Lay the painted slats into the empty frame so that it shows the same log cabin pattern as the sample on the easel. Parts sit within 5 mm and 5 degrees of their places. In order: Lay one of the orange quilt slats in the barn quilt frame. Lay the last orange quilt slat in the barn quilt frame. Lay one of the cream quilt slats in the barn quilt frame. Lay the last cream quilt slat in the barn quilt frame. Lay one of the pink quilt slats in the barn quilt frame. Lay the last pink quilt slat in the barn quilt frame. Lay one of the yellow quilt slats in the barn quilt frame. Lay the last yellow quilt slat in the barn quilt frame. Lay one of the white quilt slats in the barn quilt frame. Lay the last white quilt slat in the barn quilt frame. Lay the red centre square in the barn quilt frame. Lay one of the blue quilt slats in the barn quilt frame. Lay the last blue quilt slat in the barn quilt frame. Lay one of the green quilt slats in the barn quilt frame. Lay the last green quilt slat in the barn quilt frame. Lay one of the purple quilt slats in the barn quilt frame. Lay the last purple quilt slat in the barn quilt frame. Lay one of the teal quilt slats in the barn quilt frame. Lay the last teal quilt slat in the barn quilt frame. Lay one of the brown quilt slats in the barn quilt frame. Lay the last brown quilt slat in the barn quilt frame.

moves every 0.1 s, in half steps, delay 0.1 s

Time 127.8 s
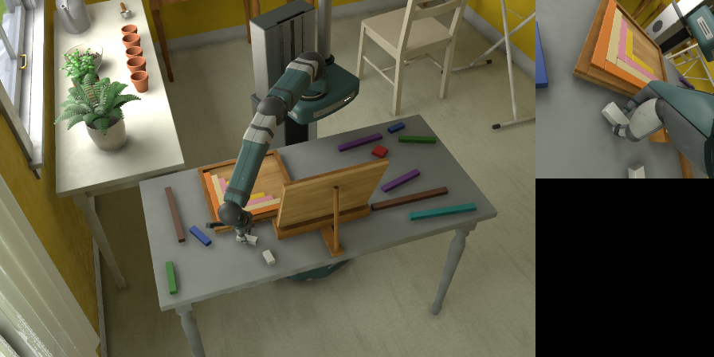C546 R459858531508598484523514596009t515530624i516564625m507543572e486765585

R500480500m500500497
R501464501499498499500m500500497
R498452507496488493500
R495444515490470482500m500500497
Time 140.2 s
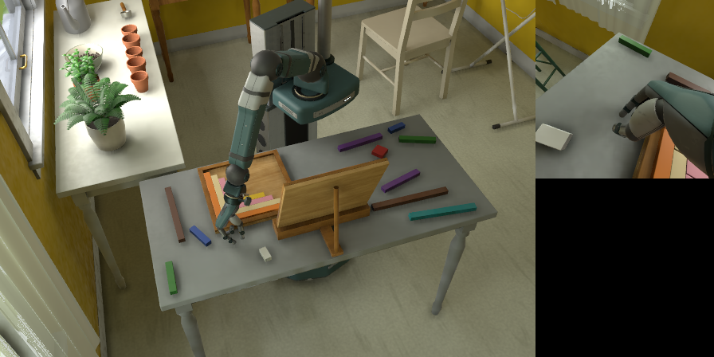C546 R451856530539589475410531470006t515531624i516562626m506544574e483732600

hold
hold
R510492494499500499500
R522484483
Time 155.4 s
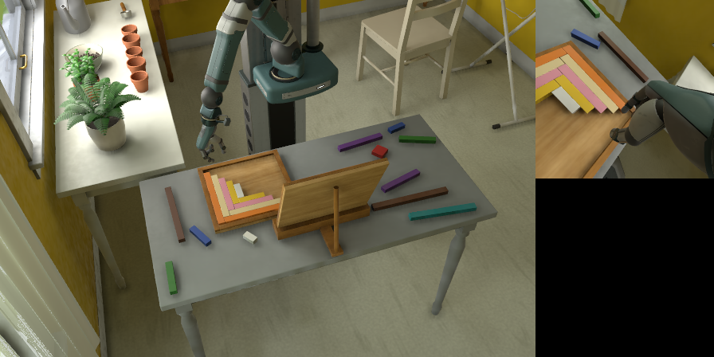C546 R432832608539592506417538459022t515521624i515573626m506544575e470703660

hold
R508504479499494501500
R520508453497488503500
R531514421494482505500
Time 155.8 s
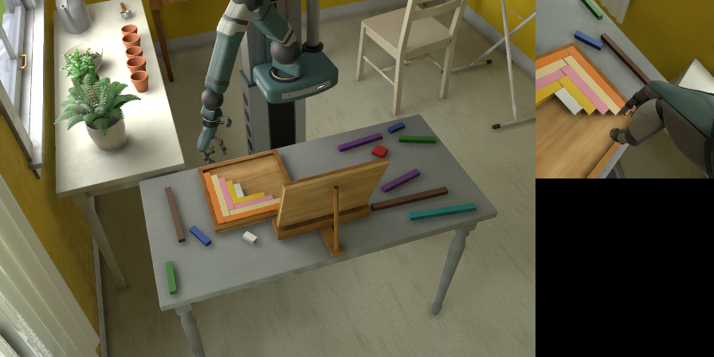C546 R434833605539592506418537456022t515521624i515573626m506544575e470704659

R540520397490478506500
R546522384490476506500
R548522380490476506500
R549522381488478505500
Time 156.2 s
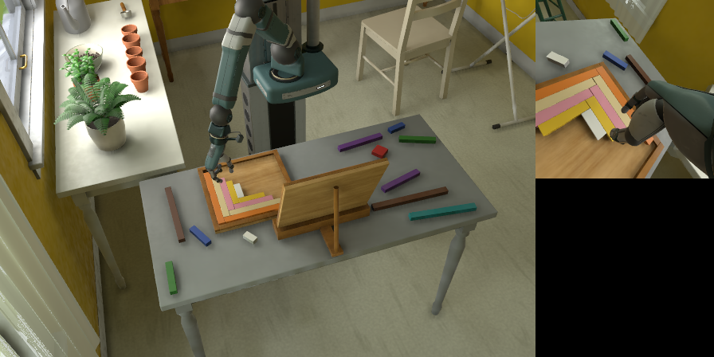C546 R443838580533594507427530439022t515521624i515573626m506544575e472712645

R549522381487480506500
R549522381487482506500
R551522382487484504500
R549522384487484504500
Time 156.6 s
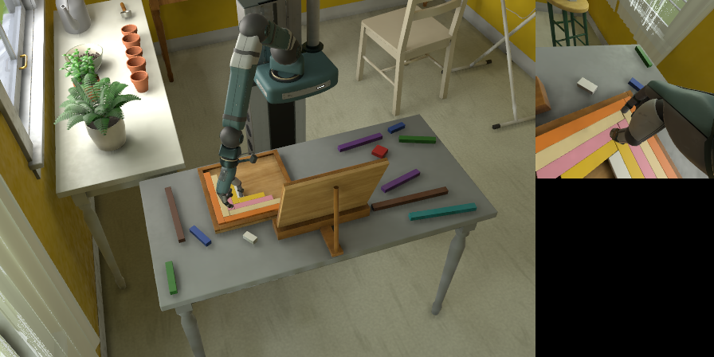C546 R451842557529596504435523428022t515521624i515573626m506544575e475719635

R546520386487486504500
R538516407489488502500
R529512434491492502500
R516506464
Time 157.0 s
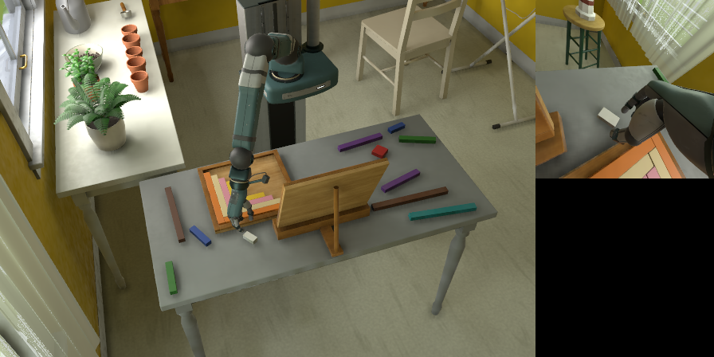C546 R461847534526597500442515420022t515521624i515573626m506544575e479733622

hold
R501500499497500500500
hold
hold
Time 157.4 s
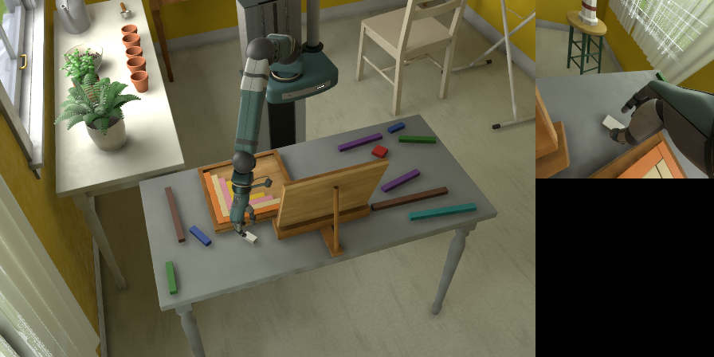C546 R461847532526597498442514420022t515521624i515573626m506544575e479734622

R500510500501498501500
R500522500501496501500
R500536500501496501500
R500544500501496501500
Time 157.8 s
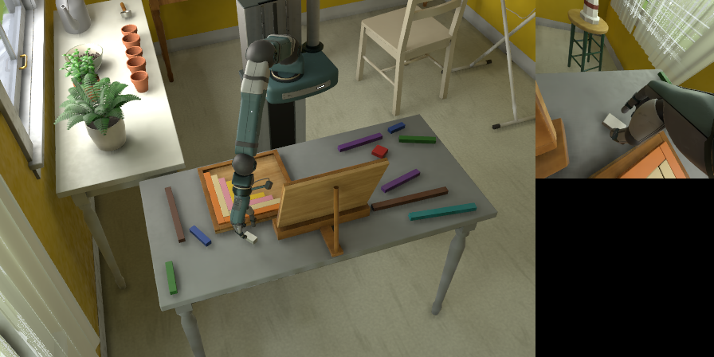C546 R462851532525597500444514418022t515521624i515573626m506544575e479737620

R500538500
R500526500
R500512500
hold
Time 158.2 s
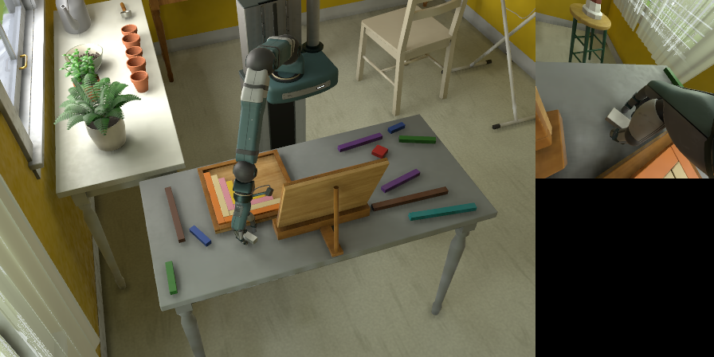C546 R462857532524597500445514418022t515521624i515573626m506544575e479741618

hold
Rt501504500i500496500
hold
Ri499496500
Rt500503500i500496500
Ri500496500
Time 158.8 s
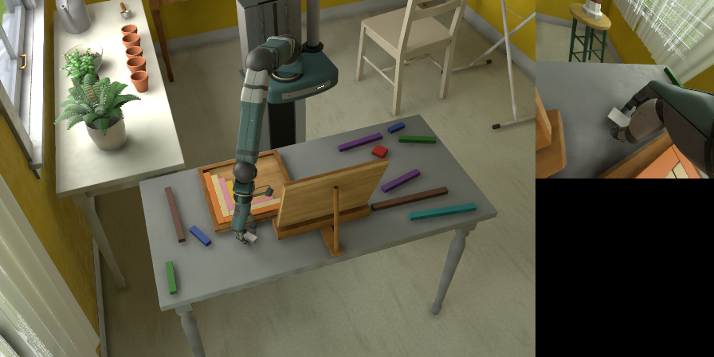C546 R462857532524597500445514418016t515525624i515569626m506544575e479741618

Rt500503500i500495500
Rt500503500i500495500
Rt500503500i500495500
Rt500499500i500499499
Rt500504499i501495498m500500499
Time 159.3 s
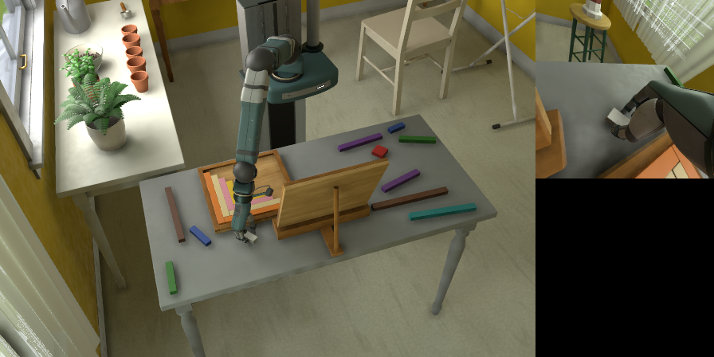C546 R462857532524597500445514418012t515527624i515564626m506544575e479741618

Rt500509498i501490497m500500497
Rt501513497i502488497
Ri501488497m500500497
R500494500t502513497m500500497
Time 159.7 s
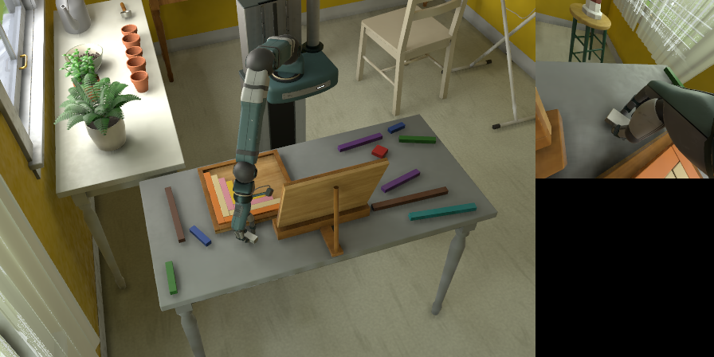C546 R462857532524597500445514418010t515528624i515562625m506544572e479741618

R500486500i501488496m500500497
R500470503i502488496m500500497
R500456506500504497500t501512497m500500497
R498444518502520487500
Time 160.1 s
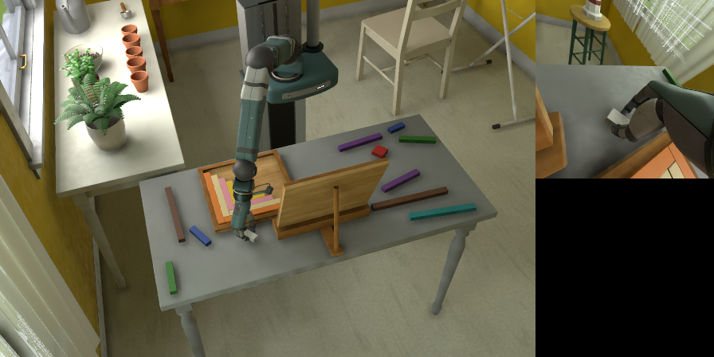C546 R461853533525597500444514418010t516528624i515562625m506544569e479736620

R495440537507538478500m500500497
R494456556510560467500
R493480570514578461500m500500497
R493496576515586460500
